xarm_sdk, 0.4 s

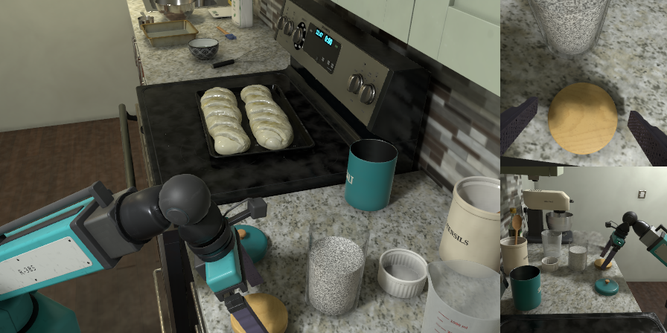R 214 -553 38, 24 -32 -91, -80 -59 0, 128. Camera -275 -816 685, 73 42 -54, 49 -87 -1
arm.set_servo_cartesian([213.5, -552.7, 38.0, -180.0, -23.8, -53.5])
arm.set_gripper_position(850)

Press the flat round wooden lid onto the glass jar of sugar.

arm.set_servo_cartesian([213.1, -552.6, 28.6, -180.0, -23.9, -53.5])
arm.set_gripper_position(744)
